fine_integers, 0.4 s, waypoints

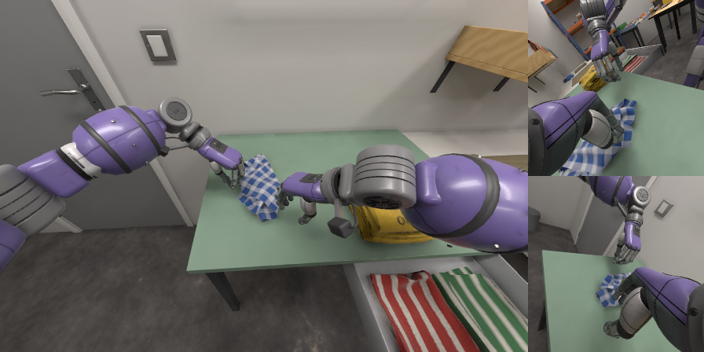R 423 -68 893, 4 4 -100, 73 68 5, 41, tips 15 19 124, 21 75 125, 4 75 125, -13 76 121. L 532 94 874, -1 -7 -100, 20 98 -7, 0, tips 14 -43 124, 22 -52 126, 4 -50 125, -12 -51 122. Base. Head 0 45. Camera 186 0 1249, 71 0 -71, 0 -100 0
42306,-6829,89281,12378,28658,798,4113,1506,1880,12423,2095,7472,12546,418,7514,12533,-1291,7559,12126,53168,9365,87438,-3101,-31192,1093,0,1402,-4281,12363,2158,-5160,12566,388,-4991,12531,-1247,-5073,12153,0,0,0,-15,7838

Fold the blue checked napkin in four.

42318,-6831,89310,12358,28610,992,4104,1520,1896,12423,2092,7477,12544,421,7520,12530,-1288,7564,12122,53189,8916,86590,-4344,-31021,1029,2137,1401,-2309,12456,2205,-7023,12664,389,-6570,12573,-1248,-6815,12212,12,1,-2,-16,7834
